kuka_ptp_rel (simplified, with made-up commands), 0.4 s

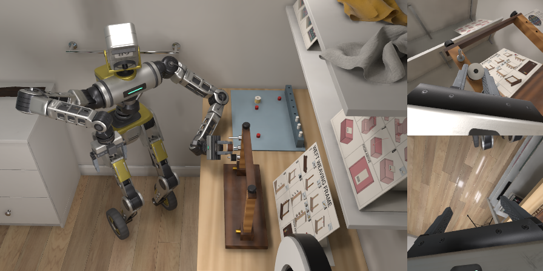R joints -24 129 35 112 -55 81 -140, 376 -275 272, 0 0 -100, 0 100 0, 110. L joints 49 38 -88 98 -69 -90 -125, 539 201 186, 83 22 51, 56 -43 -71, 32. Torso joints 386. Base. Camera 1466 -664 1437, -58 45 -68, 62 79 0

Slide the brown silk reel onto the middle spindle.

L: PTP_REL {A1 0.25, A2 0.56, A3 0.32, A4 -0.92, A5 0.28, A6 0.96, A7 1.20}
L: GRIP(22.4)
